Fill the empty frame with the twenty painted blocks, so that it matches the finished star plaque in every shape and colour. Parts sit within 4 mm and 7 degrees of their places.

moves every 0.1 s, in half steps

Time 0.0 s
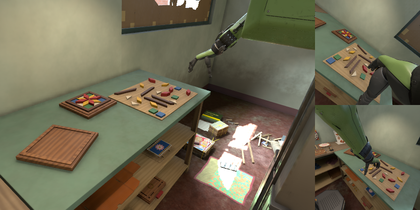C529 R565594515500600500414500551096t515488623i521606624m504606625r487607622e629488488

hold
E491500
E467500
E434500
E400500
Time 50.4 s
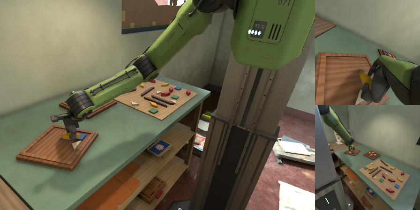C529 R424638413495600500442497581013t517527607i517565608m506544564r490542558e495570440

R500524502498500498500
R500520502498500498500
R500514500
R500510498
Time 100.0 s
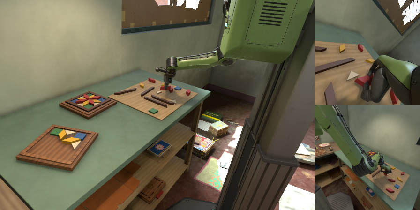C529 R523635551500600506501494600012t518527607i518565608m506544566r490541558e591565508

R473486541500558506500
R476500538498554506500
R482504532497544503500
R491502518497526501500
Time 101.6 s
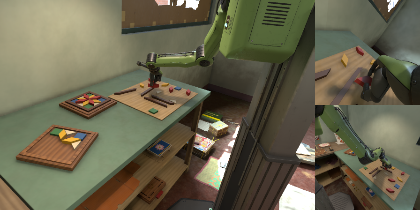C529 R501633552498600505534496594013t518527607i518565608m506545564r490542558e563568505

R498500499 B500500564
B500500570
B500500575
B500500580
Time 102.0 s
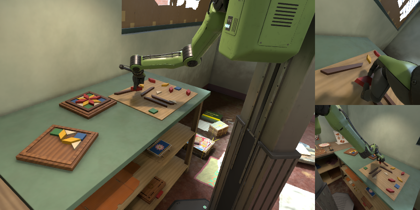C529 R474633533497600505516496599013t518527607i518565608m506545564r490542558e545568499

B500500583
R500498497 B500500585
B500500587
B500500587
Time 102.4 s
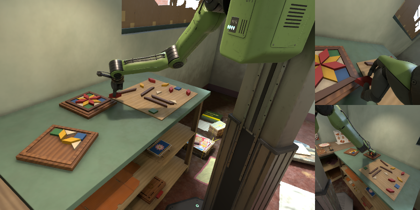C529 R448633502496600504492496600013t518527607i518565608m506545564r490542558e524568486

B500500585
B500500583
B500500579
B500500574
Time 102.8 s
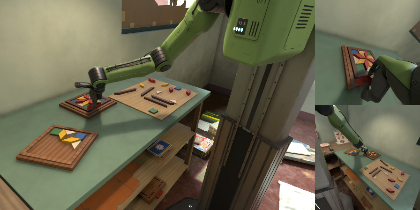C529 R430633467495600503468496595013t518527607i518565608m506545564r490542558e508568469

B500500567
R501500502 B500500560
B500500552
B500500544
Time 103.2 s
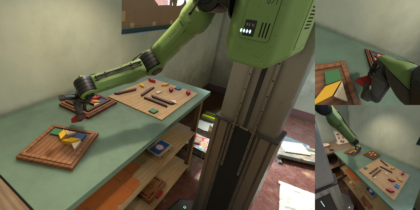C529 R422633439494600502452496588013t518527607i518565608m506545564r490542558e498568455

B500500535
B500500525
R500500502 B500500515
hold
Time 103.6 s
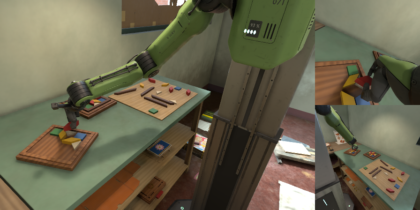C529 R420633426494600502445496584013t518527607i518565608m506545564r490542558e495568447

R500500502
hold
hold
hold
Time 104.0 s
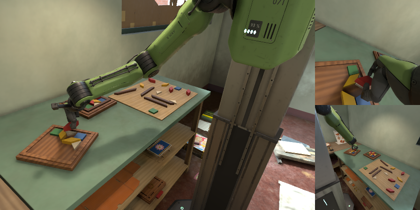C529 R420633426494600502445496584013t518527607i518565608m506545564r490542558e495568448

R500500490498498498500
R499502482498496498500
R498502478496494499500
R500502480
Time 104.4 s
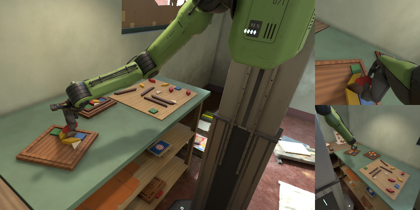C529 R420633423495600500443498582013t518527607i518565608m506545564r490542558e495568446

R500502482498496498500
R499504484498496498500
R498510488498498498500
R500516492498498498500
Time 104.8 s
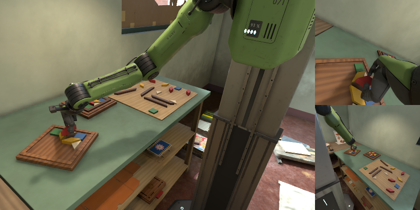C529 R420635420496600497442500581013t518527607i518565608m506545564r490542558e495569444

R502520498498500498500
R500522500498500498500
R498522500
R500520500498500500500
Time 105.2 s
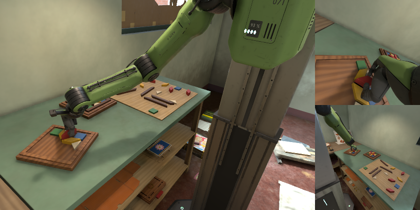C529 R420639420498600496441502581013t518527607i518565608m506545564r490542558e495570442

R500514500498500500500
R502508500
R500504500
R500504500500500500500
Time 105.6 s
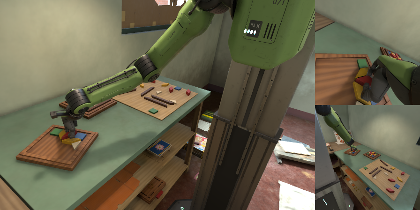C529 R420641420498600495441503581013t518527607i518565608m506545564r490542558e495570442

R500502500
hold
hold
Rt499502499i500497499
Rt499500500i500499500
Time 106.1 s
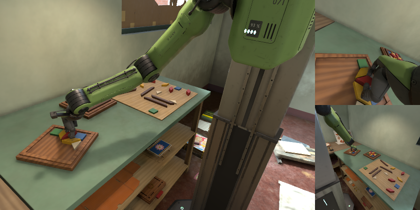C529 R420641420498600495441503581013t517527607i517565608m506545564r490542558e495570441

Rt500498500i500502500
Rt500496501i500503500
Rt500496500i500505500
Rt500498500m500499504r500499503
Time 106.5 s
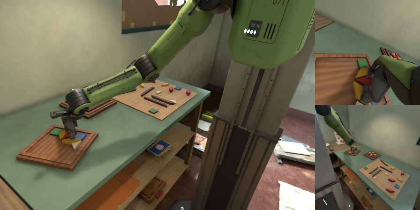C529 R420641420498600495441503581019t517523607i517569608m506545564r490542558e495570441

Rt500500499m500500506r500499505
Ri500501499m500500506r500499506
R500496500m500500505r500499505
R500488500m500499504
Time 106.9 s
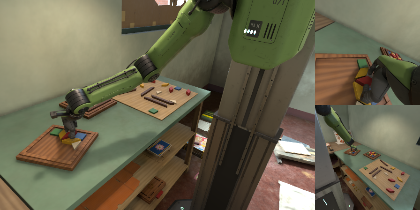C529 R420641420498600495441503581019t517523607i517570608m506544572r490540564e495570442

R515482501502504502500r500500502
R541482502504514499500r500500501
R572488504504522499500m500500501
R595494504502530500500
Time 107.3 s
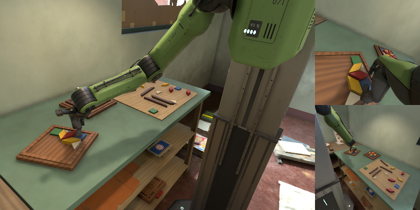C529 R430638420497600497450501587018t517524607i517570607m506543574r490540566e499571445

R611500507502536500500
R622502507502538498500
R624502506502538498500
R619502505502538500500
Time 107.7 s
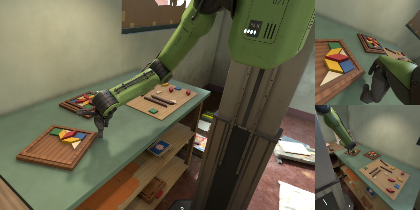C529 R451638422497600499471500596018t517524607i517570607m506543574r490540566e509575451

R609502505502534500500
R593504504502528498500
R564504502502520498500
R531504500
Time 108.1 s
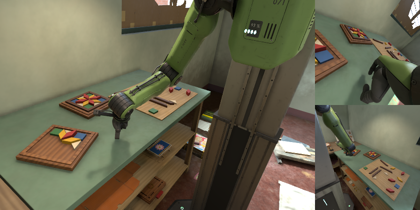C529 R470638423497600500492499600018t517524607i517570607m506543574r490540566e519578454

hold
hold
hold
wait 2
R500500498
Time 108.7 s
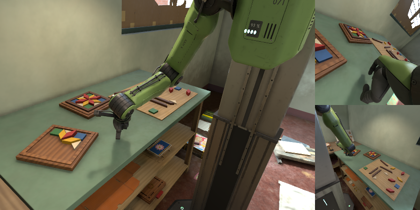C529 R470638423497600500492499600018t517524607i517570607m506543574r490540566e520578453

hold
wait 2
B500500497
B500500489
B500500475
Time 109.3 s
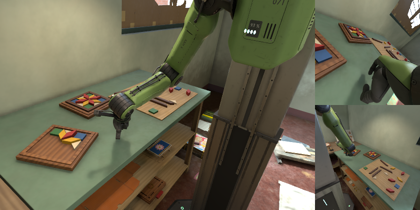C529 R470638424497600500493499600018t517524607i517570607m506543574r490540566e520578454

B500500461
B500500449
R502500501500502500500 B500500439
B500500430
